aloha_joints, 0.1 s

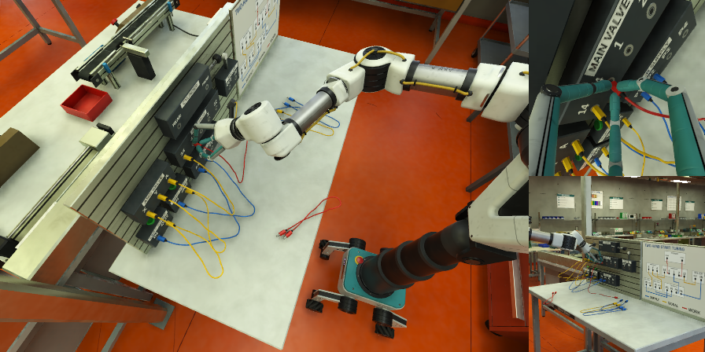R joints 76 20 -89 84 33 -71 -103, 821 -37 222, 72 -5 -70, -70 4 -72, 9, tips 0 -15 200, 9 1 196, -8 2 196. Torso joints 476. Base. Camera 484 371 899, 14 -47 -87, -95 -31 2
[1.329, 0.357, -1.545, 1.463, 0.569, -1.234, -1.795, 0.05, 0.000, -0.015, 0.200, 0.009, 0.001, 0.196, -0.008, 0.002, 0.196, 0.476, 0.000, 0.000, 0.000]

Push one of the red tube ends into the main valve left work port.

[1.306, 0.371, -1.562, 1.488, 0.473, -1.221, -1.738, 0.05, 0.000, -0.016, 0.200, 0.010, 0.001, 0.197, -0.009, 0.002, 0.197, 0.476, 0.000, 0.000, 0.000]
